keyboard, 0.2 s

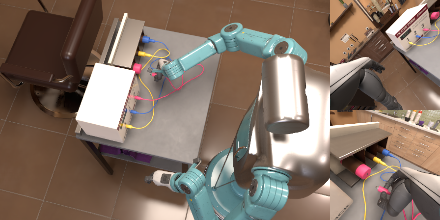R -104 1589 794, -42 89 -18, 11 25 96, 2, tips 18 35 106, 18 57 108, 7 46 60. L -56 1426 276, 2 100 -1, 97 -2 -24, 96, tips 15 12 123, 21 -106 124, 4 -106 125. Base. Camera 1655, -4 93 37, 100 4 0

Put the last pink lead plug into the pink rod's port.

R> a12 f11 w18 k1 e5 l1 x2 thumb 0 2 -1 index 0 -1 -2 middle 0 0 1
